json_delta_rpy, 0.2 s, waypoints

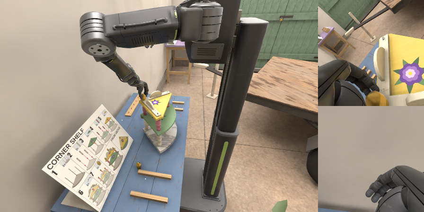R 421 -380 471, 14 52 -85, 96 -26 0, 30, tips 13 18 104, 17 61 105, 3 60 105, -10 61 102, -24 62 92. L 360 3 284, 0 0 -100, 28 96 0, 22, tips 11 -20 104, 20 -54 106, 6 -55 105, -8 -34 55, -18 -33 49. Base. Camera 87 742 729, 20 -81 -55, -98 -21 -4

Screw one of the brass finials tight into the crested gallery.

{"right": {"position": {"x": -0.3, "y": 0.1, "z": 0.0}, "rotation": {"roll": -0.1, "pitch": 0.0, "yaw": 0.0}, "thumb": {"thumb_x": 0.1, "thumb_y": 0.0, "thumb_z": 0.0}, "index": {"index_x": 0.0, "index_y": 0.4, "index_z": -0.2}, "middle": {"middle_x": 0.0, "middle_y": -0.5, "middle_z": 0.0}, "ring": {"ring_x": 0.1, "ring_y": -0.7, "ring_z": -0.1}, "little": {"little_x": 0.0, "little_y": 0.1, "little_z": 0.0}}, "left": {"position": {"x": -0.4, "y": 0.5, "z": -0.6}, "rotation": {"roll": 0.5, "pitch": -0.5, "yaw": -6.5}, "grip": 0.09, "thumb": {"thumb_x": 2.0, "thumb_y": -10.1, "thumb_z": -1.9}, "index": {"index_x": -0.7, "index_y": 5.6, "index_z": -1.1}, "middle": {"middle_x": -0.1, "middle_y": 4.6, "middle_z": -1.1}, "ring": {"ring_x": 0.0, "ring_y": 0.0, "ring_z": -2.0}, "little": {"little_x": 0.9, "little_y": 0.0, "little_z": -1.7}}, "base": {"forward": 0.1, "left": 0.1, "turn_left": 0.0}}
